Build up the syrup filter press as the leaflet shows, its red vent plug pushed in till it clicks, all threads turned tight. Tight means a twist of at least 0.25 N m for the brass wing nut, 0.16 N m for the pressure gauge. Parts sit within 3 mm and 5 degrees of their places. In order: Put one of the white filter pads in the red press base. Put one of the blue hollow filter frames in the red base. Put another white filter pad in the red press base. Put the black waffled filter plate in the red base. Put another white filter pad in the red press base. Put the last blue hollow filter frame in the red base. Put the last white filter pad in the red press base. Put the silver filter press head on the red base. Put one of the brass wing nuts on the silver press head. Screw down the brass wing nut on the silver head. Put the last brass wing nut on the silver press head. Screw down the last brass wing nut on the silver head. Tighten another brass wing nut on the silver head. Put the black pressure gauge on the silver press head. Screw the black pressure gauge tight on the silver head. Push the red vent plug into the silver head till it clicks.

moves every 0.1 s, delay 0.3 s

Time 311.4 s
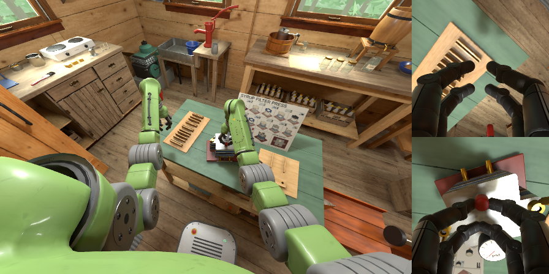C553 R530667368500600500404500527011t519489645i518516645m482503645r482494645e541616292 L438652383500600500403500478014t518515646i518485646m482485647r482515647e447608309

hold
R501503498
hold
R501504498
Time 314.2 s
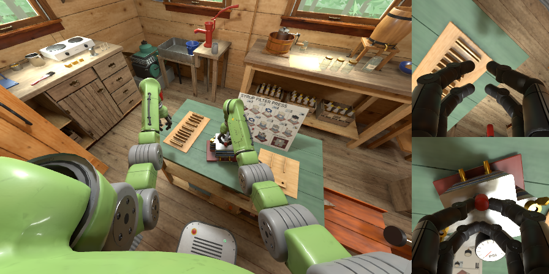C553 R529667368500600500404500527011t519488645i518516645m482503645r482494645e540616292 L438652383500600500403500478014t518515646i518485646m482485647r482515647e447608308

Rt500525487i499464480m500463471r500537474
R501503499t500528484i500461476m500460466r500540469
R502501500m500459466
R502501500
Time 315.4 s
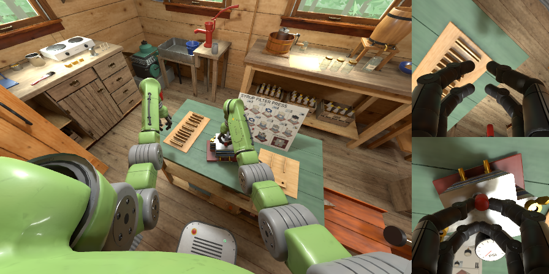C553 R529667368500600500404500527011t519489645i518516645m482503645r482494645e541616292 L438652383500600500403500478014t518515646i518485646m482485647r482515647e447608308

R504501501
R504501502
R504500502
R504500500
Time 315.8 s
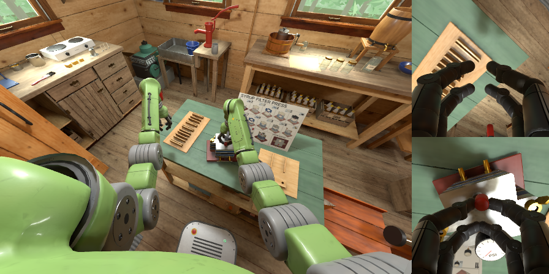C553 R529667369499600500404499527011t519489645i518516645m482503645r482494645e541616293 L438652383500600500403500478014t518515646i518485646m482485647r482515647e447608309

R503501499
R503501498
R502502498
Rm500459465
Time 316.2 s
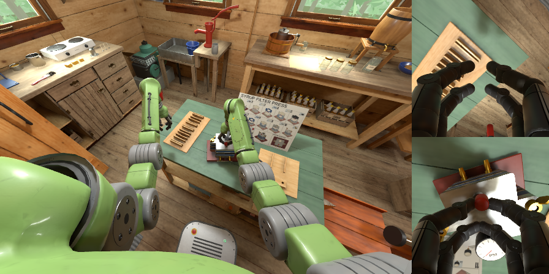C553 R530667369499600500404499527011t519489645i518516645m482503645r482494645e541615293 L439652383500600500403500478014t518515646i518485646m482485647r482515647e448608309

R503502499
R504501499
R503501499
R502502498
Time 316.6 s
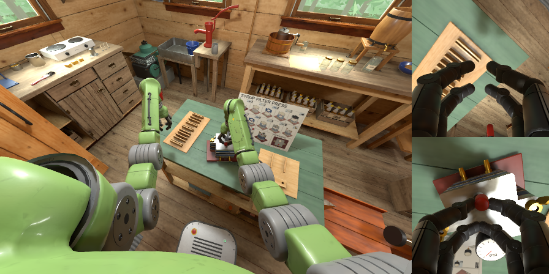C553 R530667368500600500404500527011t519489645i518516645m482503645r482494645e541616292 L439652383500600500403500478014t518515646i518485646m482485647r482515647e447608309

R501502498
R501503498
hold
R503503499
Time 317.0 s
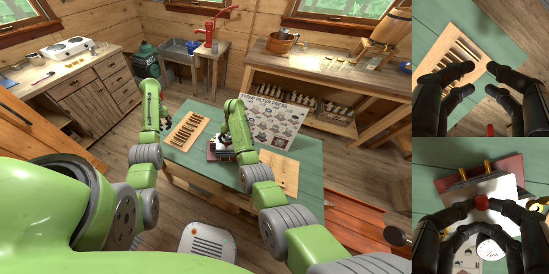C553 R530667368500600500404500527011t519489645i518516645m482503645r482494645e541616292 L439652383500600500403500478014t518515646i518485646m482485647r482515647e447608309

R504502499
R505502500
R506501500
R505500499
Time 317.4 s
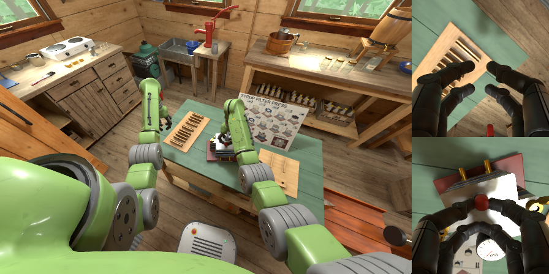C553 R530667368499600500404499527011t519489645i518516645m482503645r482494645e541616292 L438652383500600500403500478014t518515646i518485646m482485647r482515647e447608309

R502501498
hold
R502502499
R501503498i500461476m501459464
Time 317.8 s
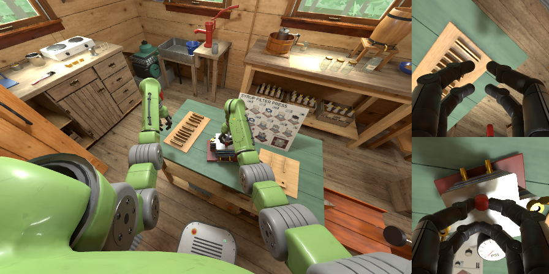C553 R531667368499600500404500527011t519489645i518516645m482503645r482494645e541616292 L439652383500600500403500478014t518515646i518485646m482485647r482515647e448608309

hold
R503502498
R504501499
R504502499
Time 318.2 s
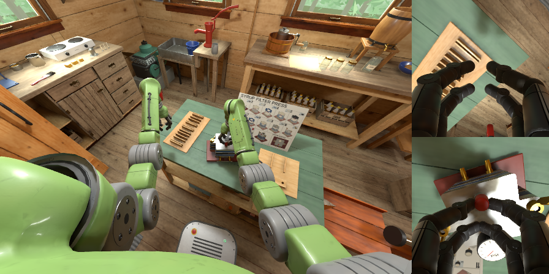C553 R530667368500600500404500527011t519489645i518516645m482503645r482494645e541616292 L439652383500600500403500478014t518515646i518485646m482485647r482515647e447608309

hold
hold
hold
R504500495500503500500
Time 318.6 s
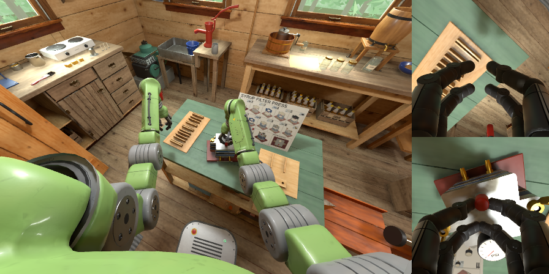C553 R530667368499600500404499527011t519489645i518516645m482503645r482494645e541616292 L439652383500600500403500478014t518515646i518485646m482485647r482515647e448608308

R504498491500507500500
R504497488500519500500
R504496486500530499500t499526485i501463478m500463471r500538472
R505496489500536499500t499521489i501469484m500468478r500532479
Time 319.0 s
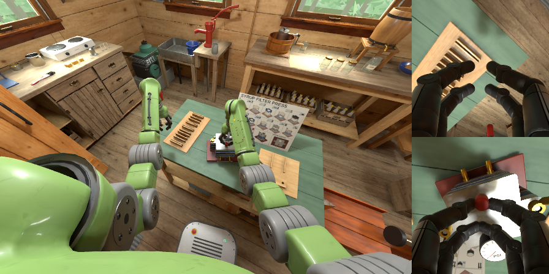C553 R531667367499600500404500530011t519489645i518516645m482503645r482494645e541617291 L439652383500600500403500478014t518515646i518485646m482485647r482515647e447608308

R504498494500538500500t500524487i501465481m500465474r500536475
R505500499500538500500t500527485i500462477m500461470r500539471
R507500503500536500500t500528483i500460475m500460467r500540469
R506499504500530500500
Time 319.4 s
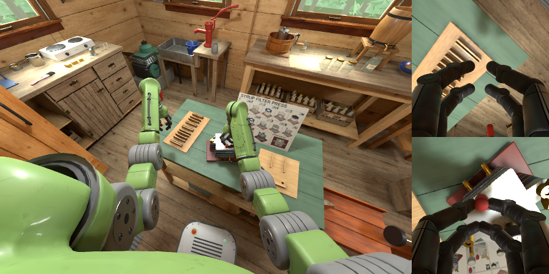C553 R532666363500600500427500569012t518488645i518516645m482503645r482494645e542620287 L438652383500600500403500478014t518515646i518485646m482485647r482515647e447608308

R504499503500521500500
R502498501500511500500
R501499499t500526485i500463478m500462471r500538472
Rt500520490i500470485m500469479r500531480
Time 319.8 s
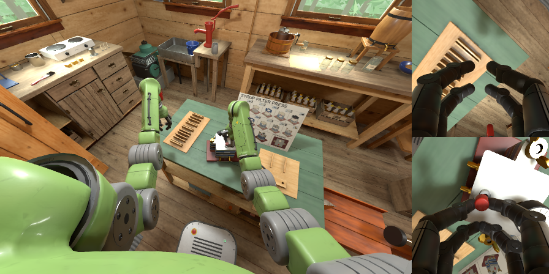C554 R534666364500600500468500595011t518489645i518516645m482503645r482494645e543620288 L438652383500600500403500478014t518515646i518485646m482485647r482515647e447608308

Rt500514494i500479491m500477486r500523487
Rt500512495i500482493m500480489r500520490
R500499499501500500500
R499500499
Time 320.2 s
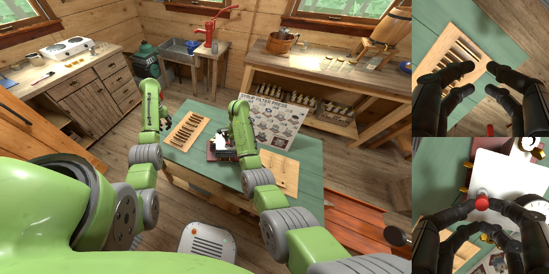C553 R535666365500600500474500597012t518488646i518516645m482503646r482494645e543620289 L438652383500600500403500478014t518515646i518485646m482485647r482515647e447608308

hold
R499501498500500501500
R500502498
R501502498
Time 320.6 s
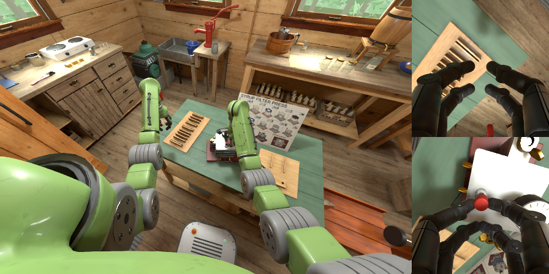C554 R534667365500600500474500597013t518488646i518516645m482503646r482493646e542620289 L438652383500600500403500478014t518515646i518485646m482485647r482515647e447608308

R501502498
R501503498
R501503499
R501503499
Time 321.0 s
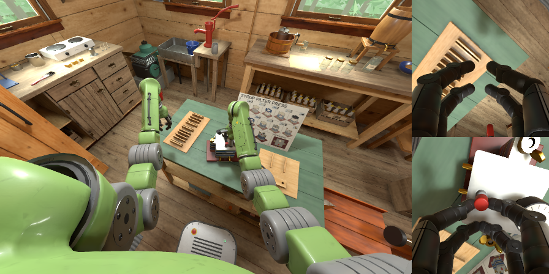C553 R534667365499600500474500597013t518488646i518516645m482503646r482493646e543620289 L438652383500600500403500478014t518515646i518485646m482485647r482515647e447608308

R501503498t500515493i499480491m500477486r500523487
R501502498t501513494i499482493m500479488r500521489
R501503499t501516492i499477490m500475484r500525485
R501504499t500519491i499473487m500471481r500529482
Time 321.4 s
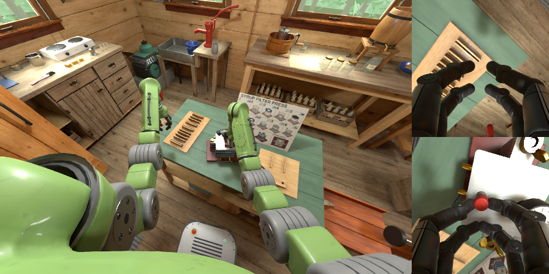C553 R534669365499600500474500597013t518488646i518516645m482503646r482493646e543621289 L438652383500600500403500478014t518515646i518485646m482485647r482515647e447608308

Rt500522488i499469484m500467477r500533478
R501499499t500526485i499463479m500462471r500538472
hold
Rm500463471
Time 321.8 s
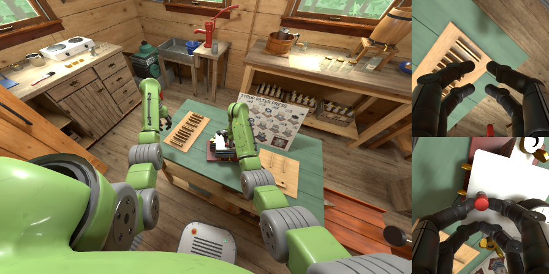C553 R534669365499600501474499597012t519488646i518516645m482503646r482493646e543621289 L438652383500600500403500478014t518515646i518485646m482485647r482515647e447608309

Rt500526485
hold
hold
R501500498t500525486i499465480m500464473r500537474
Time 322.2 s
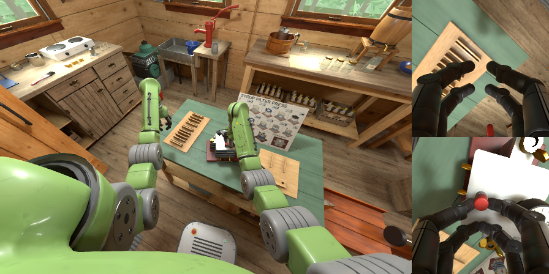C553 R534669365499600500474500597011t519488646i518516645m482503646r482493646e543621289 L438652383500600500403500478014t518515646i518485646m482485647r482515647e447608308

R501501498t500519491i499473487m500471481r500529482
R501503498t500515493i499478491m500476485r500525486
R501504498t500519491i499474487m500472481r500529482
R501506498t500522488i499469484m500468477r500533478
R501508498t500525486i500465480m500464473r500536474
R501509498t500528484i500462477m500461469r500539470
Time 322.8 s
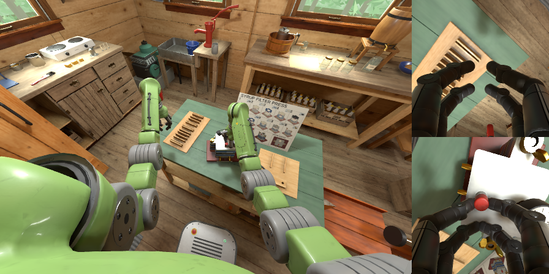C553 R534669365499600501474499597012t519488646i518516645m482503646r482493646e543621289 L438652383500600500403500478014t518515646i518485646m482485647r482515647e447608308

R501511498t500529483i500461476m500460467r500541468
R501513498
R501514498t500530482i500460475
R501515498
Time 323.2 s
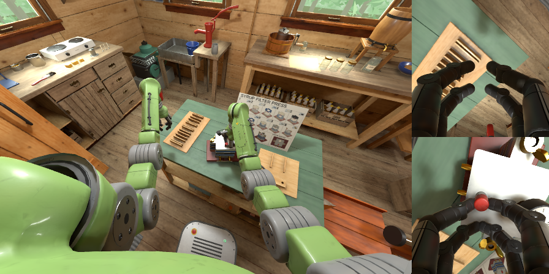C553 R534670366499600501474499597011t519488645i518515645m482503646r482494646e543621290 L438652384500600500403500478014t518515646i518485646m482485647r482515647e447608309

R501516498
R501501500500500499500
hold
R500502500
